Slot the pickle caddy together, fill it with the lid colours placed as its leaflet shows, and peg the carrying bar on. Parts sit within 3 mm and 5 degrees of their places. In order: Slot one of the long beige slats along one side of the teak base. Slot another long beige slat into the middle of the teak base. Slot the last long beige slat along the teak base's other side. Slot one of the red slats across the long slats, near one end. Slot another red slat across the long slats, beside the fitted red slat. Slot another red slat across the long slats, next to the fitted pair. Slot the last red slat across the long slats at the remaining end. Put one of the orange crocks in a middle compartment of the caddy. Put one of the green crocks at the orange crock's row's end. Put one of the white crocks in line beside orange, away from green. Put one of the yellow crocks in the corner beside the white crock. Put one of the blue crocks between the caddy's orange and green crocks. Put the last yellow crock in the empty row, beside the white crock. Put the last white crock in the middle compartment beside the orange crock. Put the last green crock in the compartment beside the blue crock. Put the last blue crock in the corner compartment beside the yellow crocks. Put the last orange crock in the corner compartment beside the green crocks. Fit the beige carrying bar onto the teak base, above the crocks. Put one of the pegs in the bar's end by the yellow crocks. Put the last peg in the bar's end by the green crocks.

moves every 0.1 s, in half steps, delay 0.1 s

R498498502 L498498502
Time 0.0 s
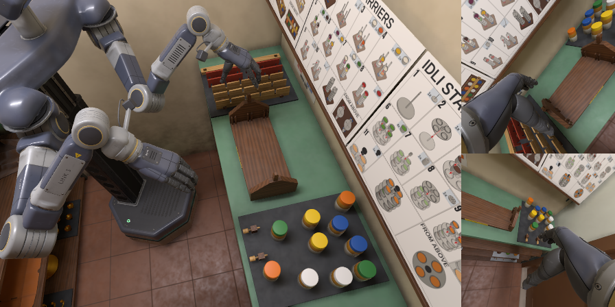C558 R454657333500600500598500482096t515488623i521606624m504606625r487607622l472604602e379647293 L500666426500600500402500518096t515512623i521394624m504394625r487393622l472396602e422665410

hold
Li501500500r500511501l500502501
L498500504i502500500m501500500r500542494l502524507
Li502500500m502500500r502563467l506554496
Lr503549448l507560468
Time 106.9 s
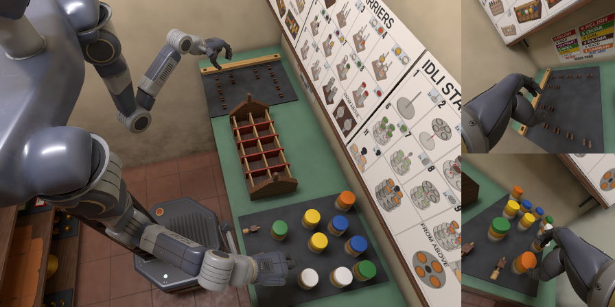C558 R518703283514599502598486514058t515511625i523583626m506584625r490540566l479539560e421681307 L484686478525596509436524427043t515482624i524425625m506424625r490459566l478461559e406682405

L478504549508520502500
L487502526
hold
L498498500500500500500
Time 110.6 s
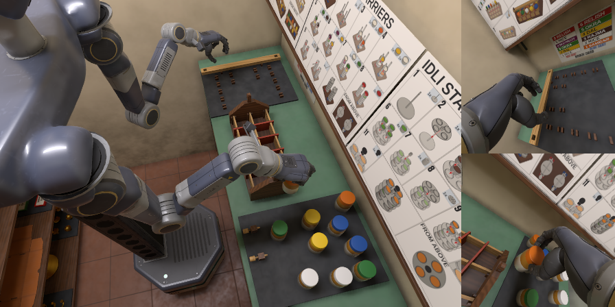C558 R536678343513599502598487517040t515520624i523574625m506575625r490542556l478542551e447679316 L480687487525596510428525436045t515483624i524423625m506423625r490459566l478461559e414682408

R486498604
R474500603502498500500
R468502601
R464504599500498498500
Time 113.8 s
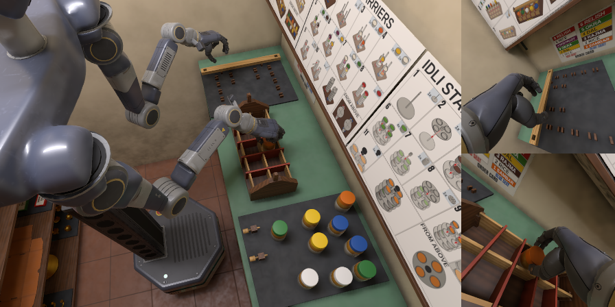C558 R525710395515599501597485520040t515520624i523574625m506575625r490543556l478542551e446677326 L480687487525596510428525436045t515483624i524423625m506423625r490459566l478461559e414682408

R498498496t500511498i500495499m500495498
Rt500504500i500498500m500498500
R498498498t500499500i500501500m500501500
Rt500498500i500502500m500502500
Rt500497500i500503500m500503500
Rt500496500i500504500m500504500
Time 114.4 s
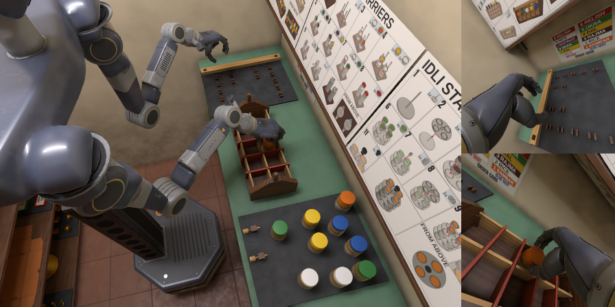C558 R525710395515599501597485520044t515518624i524576625m506576625r490543556l478542551e446677326 L480687487525596510428525436045t515483624i524423625m506423625r490459566l478461559e414682408

Rt500497500
Rt500498500i500501500m500501500r500498503l501498502
R498494496r500497504l500499503
R498470494r500498506l500498506
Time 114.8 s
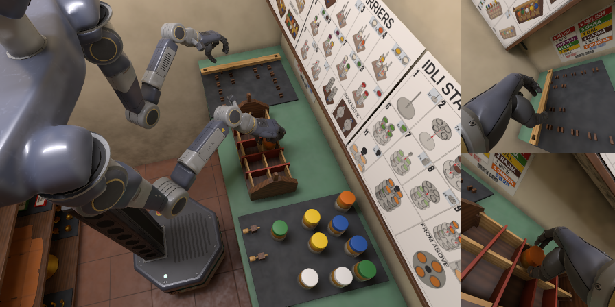C558 R525710395515599501597485520051t515514624i524579625m506580625r490542557l478541552e446677326 L480687487525596510428525436045t515483624i524423625m506423625r490459566l478461559e414682408

R500444488t500496500i500504500m500504500
R499428468l500500503
R498426444m500503500r500500502l501500502
R499440422500498500500r500500502
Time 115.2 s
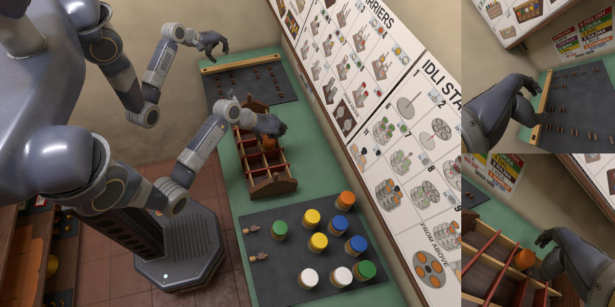C558 R525700392515599501597485520056t515511625i524582625m506583625r490540563l478539557e446677326 L480687487525596510428525436045t515483624i524423625m506423625r490459566l478461559e414682408

R502454406r500500502
R500464400500498502500r500500502l500500501
R500468400
R500476400
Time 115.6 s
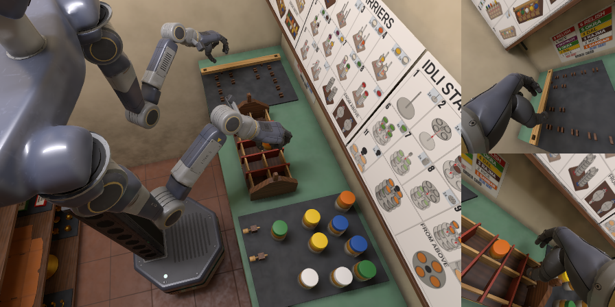C558 R525689373515599502597485521058t515510624i524583625m506583625r490540565l479539559e443680318 L480687487525596510428525436045t515483624i524423625m506423625r490459566l478461559e414682408

R500482398
R502492396
R502500396500498500500
R502510396
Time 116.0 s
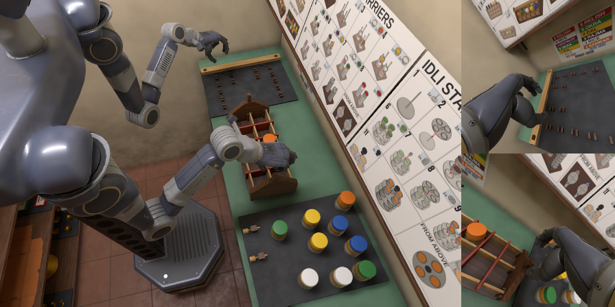C558 R525685351514599502597486521058t515510624i524583625m506583625r490540566l478539560e437681311 L480687487525596510428525436045t515483624i524423625m506423625r490459566l478461559e414682408

R502516396
R504522398
R504528404502500502500
R503544418
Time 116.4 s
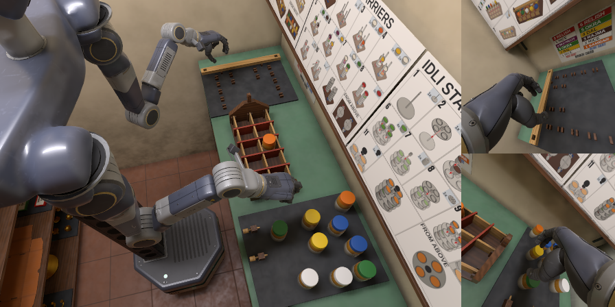C558 R526688328514599502596486522058t515510624i524583625m506583625r490540566l478539560e430682306 L480687487525596510428525436045t515483624i524423625m506423625r490459566l478461559e414682408

R502558436500500500500
R502558458
R501548476
R498526490
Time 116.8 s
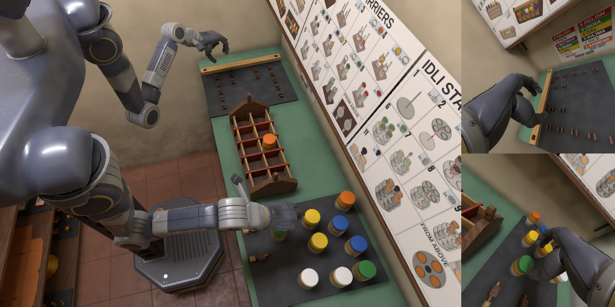C558 R527700314513599503596486523058t515510624i524583625m506583625r490540566l478539560e424681305 L480687487525596510428525436045t515483624i524423625m506423625r490459566l478461559e414682408

R498508498
hold
hold
hold
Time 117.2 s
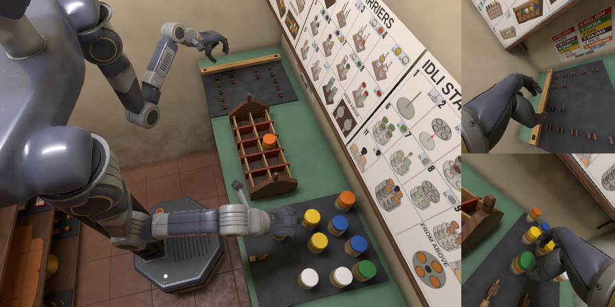C558 R527703313513599503596486523058t515510624i524583625m506583625r490540566l478539560e423681304 L480687487525596510428526436045t515483624i524423625m506423625r490459566l478461559e414682408

hold
R498498500
R498498502
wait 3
R498516498
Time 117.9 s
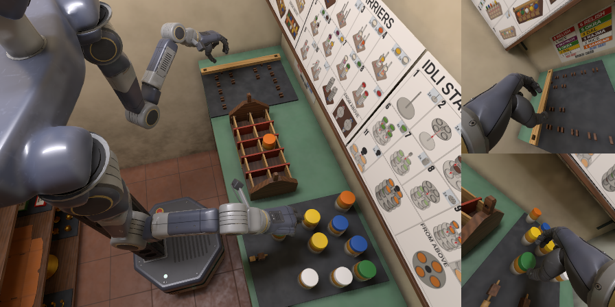C558 R527703313513599503596486522058t515510624i524583625m506583625r490540566l478539560e423681304 L480687487525596510428525436045t515483624i524423625m506423625r490459566l478461559e414682408

R498534498t500501500i500499500
R498538498t500506500i500497500m500497500r500500499l501500499
R498532498t500503500r500500501l501500500
R498522498t500510500i500489500m500489500
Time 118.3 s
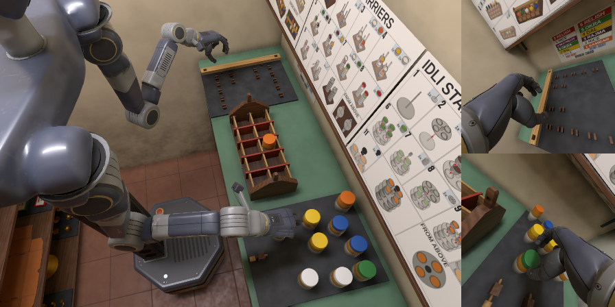C558 R527709313513599503596486523056t515512625i524582625m506583625r490540566l478539559e421681303 L480687487525596510428525436045t515483624i524423625m506423625r490459566l478461559e414682408

R498514498t500503500i500498500m500498500r500500501
R498508500t500508499i500497500m500497499r500500498l500500498
R498506500t501512498i499497499m500497499r500500497
Rt501513498i499495499r500500497l501500497
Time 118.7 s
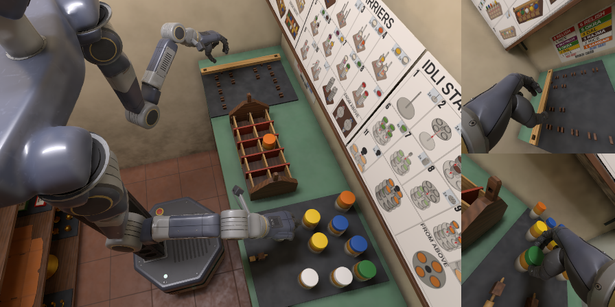C558 R527713313513599503596486522044t515518624i524577625m506577625r490540566l479539559e420681303 L480687487525596510428526436045t515483624i524423625m506423625r490459566l478461559e414682408

Rt501513498i499492499m500493499r500500497
Rt501513498r500500497l501500498
Rr500500497l500500498
R498496498t501514497r500500497l500500498
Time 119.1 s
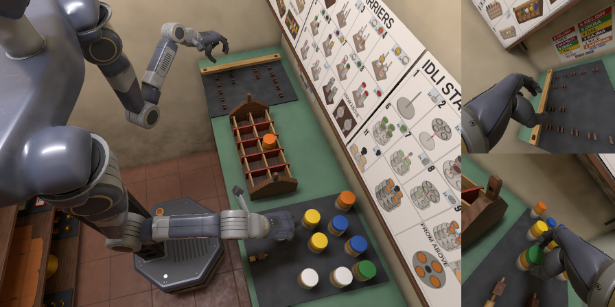C558 R527713313513599503596486523040t515520624i523575625m506575625r490540562l479539556e420681303 L480687487525596510428525436045t515483624i524423625m506423625r490459566l478461559e414682408

R498472498l500500498
R498440500r500501497l500501498
R500412502
R500398506
